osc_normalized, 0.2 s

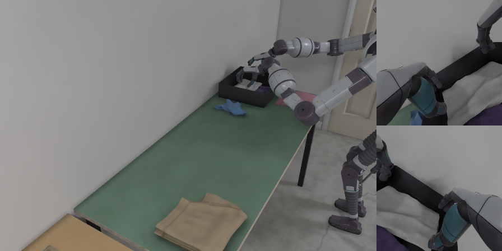R 861 -117 948, 17 0 -99, 99 0 17, 89, tips 21 3 154, 30 113 155, 6 113 154. L 852 107 945, 31 0 -95, -95 -1 -31, 44, tips 21 -26 153, 30 -90 154, 6 -90 154. Base. Camera 24 2096 1905, 47 -71 -52, -84 -54 -2

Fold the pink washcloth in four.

[-0.001, -0.003, 0.004, -0.001, -0.007, -0.001, -0.51, 0.000, 0.000, 0.000, 0.000, 0.000, 0.000, 0.000, 0.000, 0.000, 0.000, 0.000, 0.000, 0.000, 0.000, 0.000, 0.26, 0.000, 0.000, 0.000, 0.000, 0.000, 0.000, 0.000, 0.000, 0.000, 0.000, 0.000, 0.000]
